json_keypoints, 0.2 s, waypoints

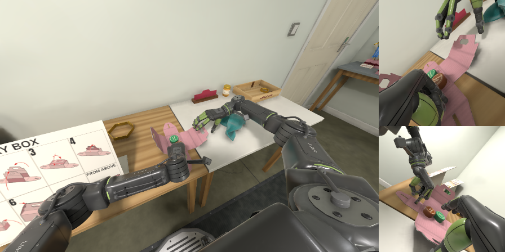R 497 -303 74, 2 54 -84, 3 84 54, 96, tips 15 -13 123, 21 101 126, 4 107 125, -13 107 121, -27 101 104. L 431 -142 14, 23 -9 -97, -94 25 -25, 0, tips 21 -44 80, 17 -48 125, 6 -44 74, -10 -40 66, -22 -39 59. Base. Head -24 43. Camera 96 -36 545, 67 -30 -68, -41 -91 0
{"right": {"points": [494.6, -366.9, 175.5, 494.7, -351.5, 43.1, 498.3, -253.7, 105.3], "thumb": [14.9, -12.6, 122.9], "index": [20.7, 101.3, 125.6], "middle": [4.3, 106.6, 124.8], "ring": [-12.6, 106.6, 121.5], "little": [-27.1, 101.3, 103.8]}, "left": {"points": [403.2, -131.1, 130.4, 421.5, -139.6, 11.7, 440.2, -144.7, 16.6], "thumb": [21.0, -44.1, 80.2], "index": [17.1, -48.3, 124.6], "middle": [6.2, -43.6, 74.0], "ring": [-10.0, -40.4, 66.0], "little": [-22.0, -38.7, 59.4]}, "base": [0.0, 0.0, 0.000], "head": [-0.420, 0.751]}

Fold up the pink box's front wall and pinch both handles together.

{"right": {"points": [495.2, -347.4, 155.9, 495.9, -322.0, 25.1, 499.3, -229.1, 94.6], "thumb": [14.9, -12.6, 123.0], "index": [20.9, 105.0, 124.0], "middle": [3.6, 105.9, 125.1], "ring": [-12.5, 106.7, 121.3], "little": [-28.0, 104.0, 102.5]}, "left": {"points": [404.4, -131.2, 126.0, 421.9, -139.0, 7.1, 440.6, -144.0, 11.9], "thumb": [20.9, -44.2, 80.2], "index": [16.1, -54.2, 126.5], "middle": [6.2, -43.1, 74.2], "ring": [-9.9, -40.4, 67.5], "little": [-22.0, -38.8, 59.4]}, "base": [-0.1, -0.4, 0.000], "head": [-0.412, 0.751]}
